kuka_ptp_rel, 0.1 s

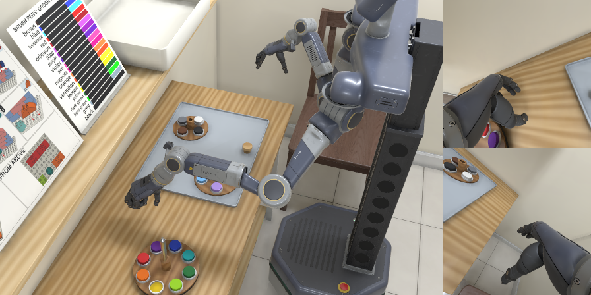R joints 6 12 33 119 16 -100 -33, 402 -341 118, 0 0 -100, 100 0 0, 96, tips 15 -12 123, 21 106 124, 4 106 125, -13 107 122, -28 104 102. L joints 56 60 -70 62 38 -57 27, 623 448 73, 1 0 -100, -92 -38 -1, 52, tips 14 -13 124, 24 -81 126, 6 -80 126, -10 -40 66, -22 -40 59. Torso joints 557. Base. Camera 63 1384 1357, 22 -68 -70, -95 -31 0

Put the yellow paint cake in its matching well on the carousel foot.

R: PTP_REL {A1 0.04, A2 0.18, A3 -0.02, A4 0.05, A5 -0.07, A6 -0.22, A7 0.00}
L: PTP_REL {A1 -1.33, A2 -0.65, A3 -0.78, A4 2.41, A5 -2.19, A6 -1.73, A7 3.79}
L: GRIP(52.5)
SET_torso({t1 -0.9})
